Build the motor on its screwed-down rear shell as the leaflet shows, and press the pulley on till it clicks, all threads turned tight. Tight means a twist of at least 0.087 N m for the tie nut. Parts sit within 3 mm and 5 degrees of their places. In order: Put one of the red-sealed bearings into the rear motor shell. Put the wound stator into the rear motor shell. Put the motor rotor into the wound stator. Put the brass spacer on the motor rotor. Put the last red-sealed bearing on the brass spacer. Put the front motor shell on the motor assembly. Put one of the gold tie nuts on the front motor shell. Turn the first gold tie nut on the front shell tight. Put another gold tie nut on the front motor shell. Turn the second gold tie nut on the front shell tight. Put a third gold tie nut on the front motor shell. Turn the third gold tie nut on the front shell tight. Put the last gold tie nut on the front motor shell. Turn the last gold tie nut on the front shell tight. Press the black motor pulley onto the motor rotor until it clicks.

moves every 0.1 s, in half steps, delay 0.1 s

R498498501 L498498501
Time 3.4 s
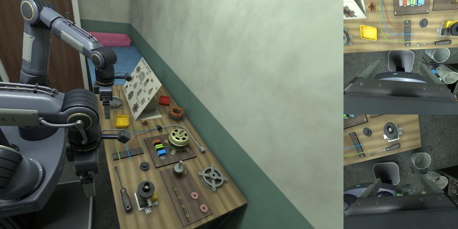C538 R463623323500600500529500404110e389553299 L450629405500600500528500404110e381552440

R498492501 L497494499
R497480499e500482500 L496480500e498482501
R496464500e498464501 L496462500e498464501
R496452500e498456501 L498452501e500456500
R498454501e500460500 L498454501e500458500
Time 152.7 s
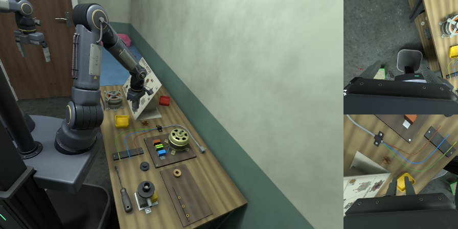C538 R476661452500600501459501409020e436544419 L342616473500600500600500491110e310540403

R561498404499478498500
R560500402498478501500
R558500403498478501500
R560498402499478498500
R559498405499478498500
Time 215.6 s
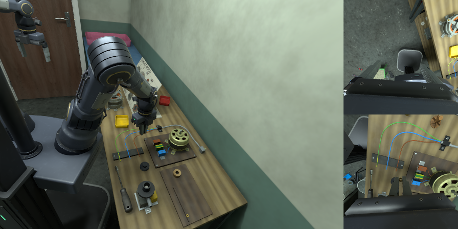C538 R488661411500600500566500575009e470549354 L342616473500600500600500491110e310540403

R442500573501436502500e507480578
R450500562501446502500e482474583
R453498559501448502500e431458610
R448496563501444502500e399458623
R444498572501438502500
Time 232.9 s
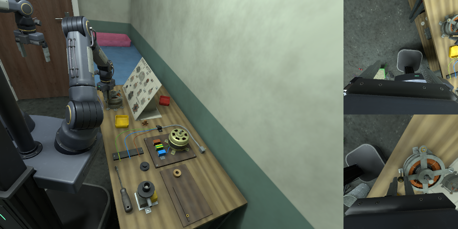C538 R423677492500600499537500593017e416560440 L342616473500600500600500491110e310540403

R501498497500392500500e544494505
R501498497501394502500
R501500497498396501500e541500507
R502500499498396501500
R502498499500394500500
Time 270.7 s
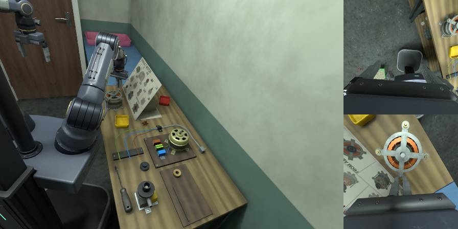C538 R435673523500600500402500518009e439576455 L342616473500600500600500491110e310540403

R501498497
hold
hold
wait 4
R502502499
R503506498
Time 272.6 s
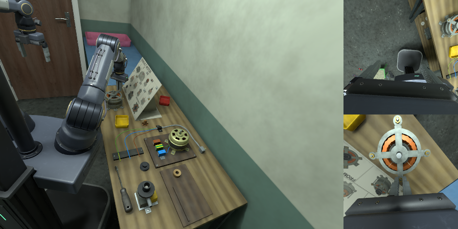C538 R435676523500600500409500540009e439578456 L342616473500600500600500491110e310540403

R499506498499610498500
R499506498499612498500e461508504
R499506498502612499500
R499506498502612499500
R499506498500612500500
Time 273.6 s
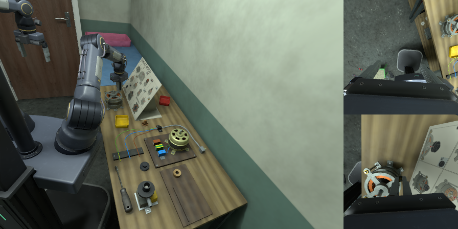C538 R435677523500600500580500560009e422580456 L342616473500600500600500491110e310540403

R497504499502612499500e467516502
R497504499500612500500
R497504499500612500500
R497504499502610499500e469520501
R497504499502614499500
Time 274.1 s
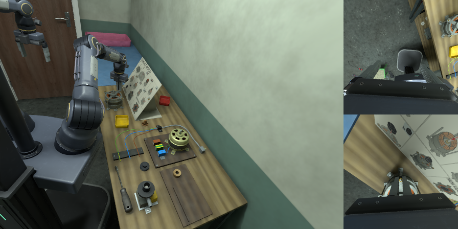C538 R435677523500600500592500462009e415583456 L342616473500600500600500491110e310540403

R497504499500614500500
R497504499500612500500
R497504499502612499500e473522501
R497504499502612499500
R496504497500612500500
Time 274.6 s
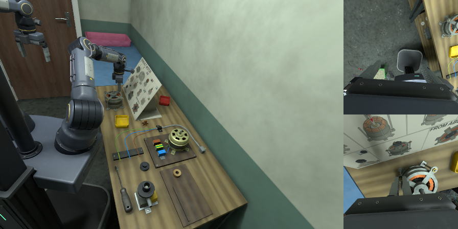C538 R435677523500600500512500401009e408587456 L342616473500600500600500491110e310540403

R496504497500612500500e480524502
R496504497500612500500
R496504497500604500500
R496504497500568500500
hold
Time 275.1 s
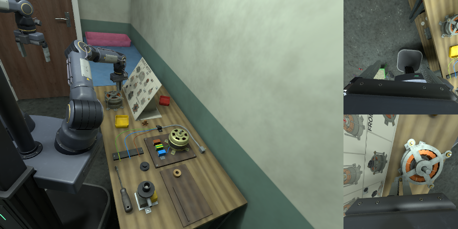C538 R436677524500600500424500435009e404592456 L342616473500600500600500491110e310541403

hold
hold
R496504497500500500510
R496504497500500500508
hold
hold
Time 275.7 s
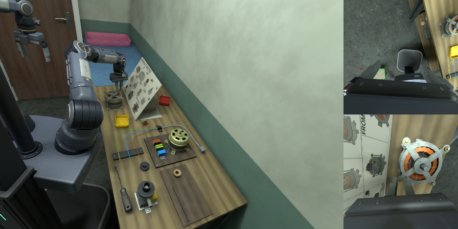C538 R435677523501600500422500438019e403592456 L342616473500600500600500491110e310541403

R501498497501476502500
R501498497501434502500e508494502
R503498498500406500500
R502498499500394500500
R502498499498392501500
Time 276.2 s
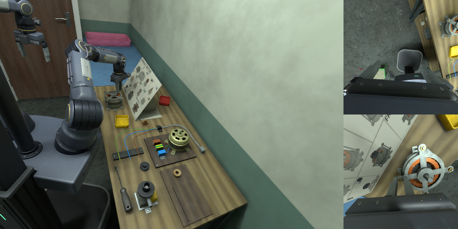C538 R435677523500600500464500407017e404591456 L342616473500600500600500491110e310540403

R501498497498396501500e517490502
R501498497501392502500
R501498497501394502500
R502498499500394500500e520488503
R502498499500394500500
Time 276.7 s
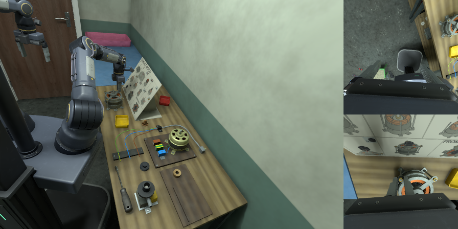C538 R435677523500600500559500419017e410586456 L342616473500600500600500491110e310540403

R501500497500394500500
R501500497500392500500
R502498499500392500500e523492501
R501498497499396503500
R501498497498396501500
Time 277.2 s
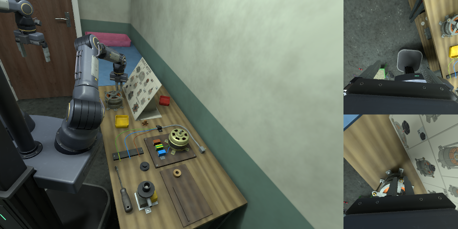C538 R435677523500600500600500507017e416582456 L342616473500600500600500491110e310540403

R502498499500394500500
R502498499501392502500e523494501
R501498497500392500500
R501498497500394500500
R501498497500394500500
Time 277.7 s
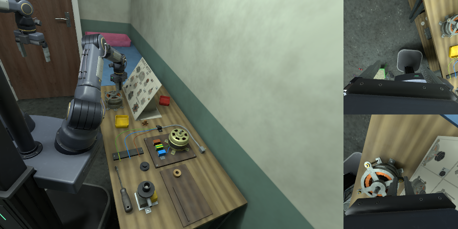C538 R435677523500600500547500588017e423580456 L342616473500600500600500491110e310541403

R502498499501394502500
R501498497500394500500
R501500497500394500500e524500502
R499498498500392500500
R502498499500394500500
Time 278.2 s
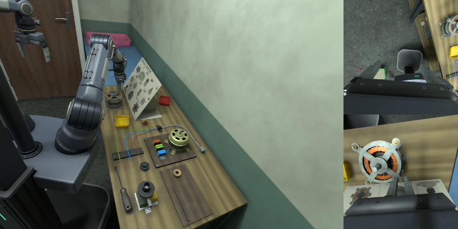C538 R435677523500600500450500587017e432578456 L342616473500600500600500491110e310540403

R501500497498396501500
R501500497498418501500
R502498499501462502500
hold
R501498497500500500500
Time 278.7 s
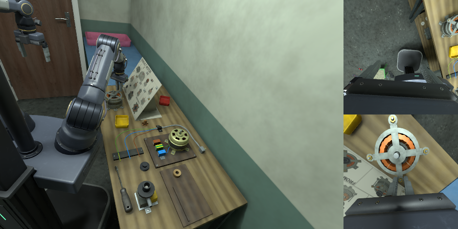C538 R435677524500600500407500537017e439578456 L342616473500600500600500491110e310540403

hold
hold
R501498497500500500483
hold
hold
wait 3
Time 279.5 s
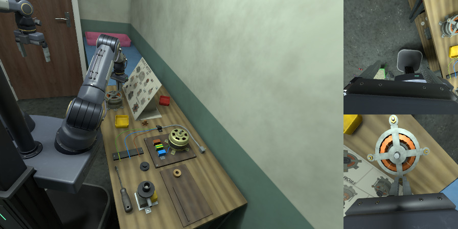C538 R435677523500600500407500537009e439578456 L342616473500600500600500491110e310540403

R499500498500526500500e485502502
R499500498502570499500
R499500498502598499500
R499500498500608500500
R499500498500610500500e464506502
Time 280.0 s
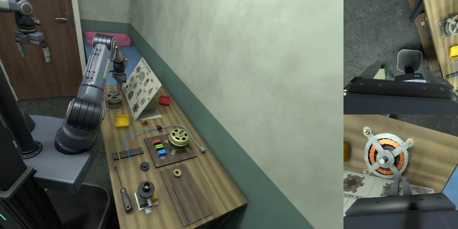C538 R435677523500600500441500580009e435578456 L342616473500600500600500491110e310540403

R499500498500610500500
R499500498499612498500
R499498498499608498500
R497498499502610499500
R497498499502608499500e465512503
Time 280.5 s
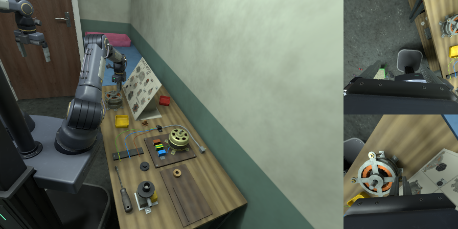C538 R435677523500600500540500592009e426579456 L342616473500600500600500491110e310540403

R497498499500610500500
R497498499500612500500
R497498499500610500500
R497498499500612500500e469516501
R497498499500610500500
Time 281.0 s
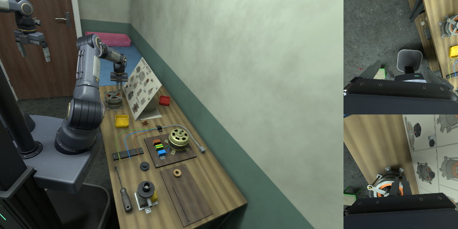C538 R435677523500600500599500512009e419581456 L342616473500600500600500491110e310540403

R497498499502610499500
R497498499502610499500
R497498499500610500500e473522501
R497498499500612500500
R497498499500610500500
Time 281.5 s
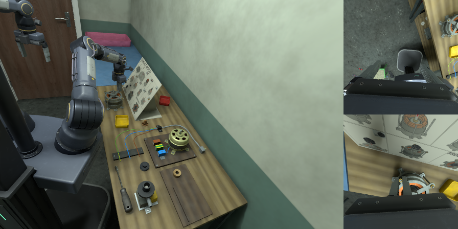C538 R435677523500600500560500420009e411585456 L342616473500600500600500491110e310540403

R497498499500610500500
R497498499500610500500e478522501
R496498497500610500500
R496498497499608498500
R496498497500586500500
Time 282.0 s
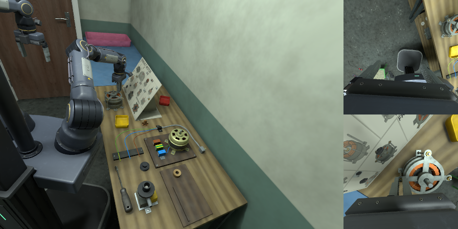C538 R435677523500600500461500408009e405590457 L342616473500600500600500491110e310540403

R496498497500542500500
hold
hold
R496498497500498500510
R496498497501498502508
hold
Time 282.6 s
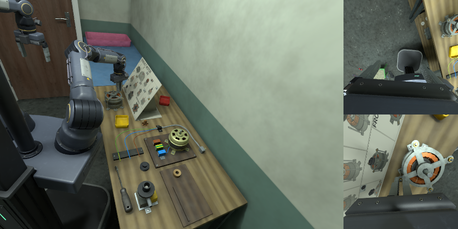C538 R436677523501600500436500423009e404592457 L342616473500600500600500491110e310540403

hold
R503500496500492500500
R503500498500456500500
R503498498500416500500e513494502
R503498498500396500500
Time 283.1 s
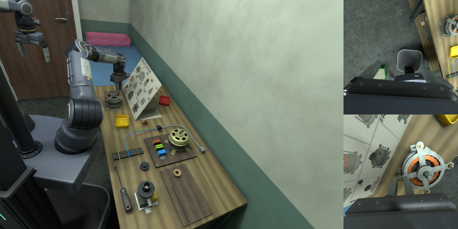C538 R435677524500600500455500411017e404591456 L342616473500600500600500491110e310540403

R501498497500392500500
R501498497498392501500
R501498497498396501500e518490504
R502498499501394502500
R502500499501396502500
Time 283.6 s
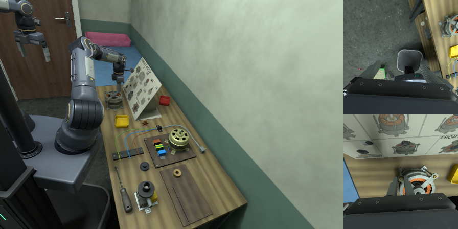C538 R435677523500600500552500414017e409587456 L342616473500600500600500491110e310540403

R501498497500394500500
R501498497500392500500e521490500
R501498497500392500500
R502500499500394500500
R502498499500394500500
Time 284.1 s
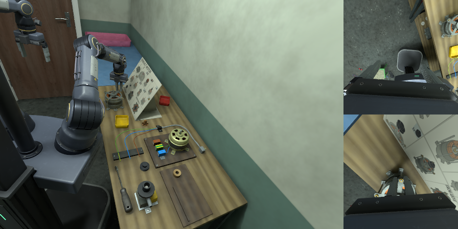C538 R435677523500600500600500498017e415583456 L342616473500600500600500491110e310540403

R501498497498394501500e524494502
R501496497499394503500
R501498497501392502500
R501500497500394500500
R501498497500396500500e522498502
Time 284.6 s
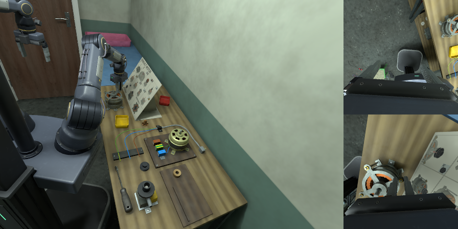C538 R435677523500600500555500584017e423579456 L342616473500600500600500491110e310540403

R502498499500396500500
R502498499500394500500
R502498499501392502500
R501498497501396502500
R501498497500396500500e524500502
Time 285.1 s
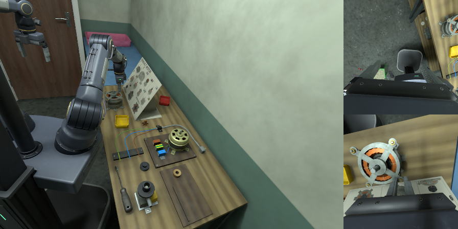C538 R435677524500600500459500591017e431578456 L342616473500600500600500491110e310541403

R501500497500394500500
R501500497500396500500
R501498497500402500500
R502498499500438500500
R502498499500478500500
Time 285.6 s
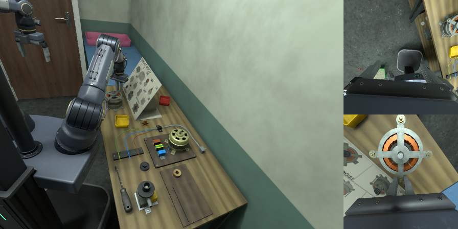C538 R435677523500600500402500520017e439578456 L342616473500600500600500491110e310540403

R499498498
hold
R501498497500502500483
hold
hold
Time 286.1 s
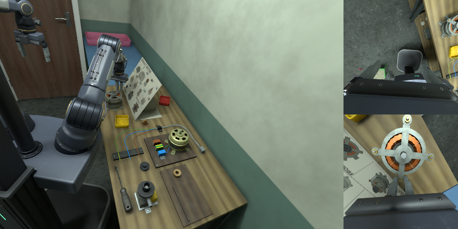C538 R435677523500600500401500517017e440578456 L342616473500600500600500491110e310540403

hold
hold
hold
R499500498500508500500
R499500498500546500500e480502502
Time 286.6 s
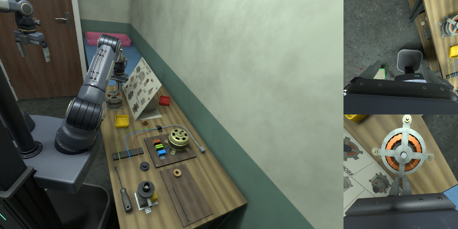C538 R435677523500600500402500518009e440578456 L342616473500600500600500491110e310540403

R499500498500588500500
R499500498500606500500
R499500498500608500500
R499500498502612499500e463504500
R499500498501610497500
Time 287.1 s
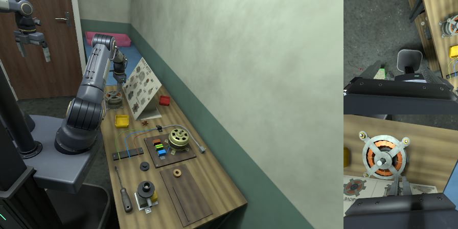C538 R435677523500600500449500586009e434578456 L342616473500600500600500491110e310540403

R499500498499608498500
R497498499500610500500
R497498499500612500500e467508502
R497498499500610500500
R497498499502612499500
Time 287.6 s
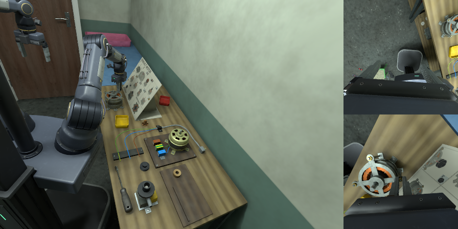C538 R435677523500600500549500587009e425579456 L342616473500600500600500491110e310540403

R497498499502610499500e469514501
R497498499500610500500
R497498499500612500500
R497498499502610499500e471516502
R497498499502612499500
